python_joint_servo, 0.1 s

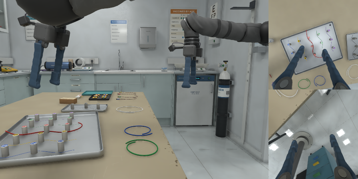R joints 76 35 -76 96 120 -120 77, 545 -157 930, 0 0 -100, 39 -92 0, 124. L joints 66 44 -50 78 98 -124 -79, 658 407 966, 20 15 -97, 58 -81 0, 70. Camera 36 561 1022, 77 -62 -14, -62 -78 0
right.servo_j([1.321, 0.610, -1.325, 1.682, 2.087, -2.087, 1.344])
right.gripper.move(0.124)
left.servo_j([1.149, 0.768, -0.877, 1.367, 1.713, -2.166, -1.387])
left.gripper.move(0.070)

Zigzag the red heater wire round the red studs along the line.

finish()
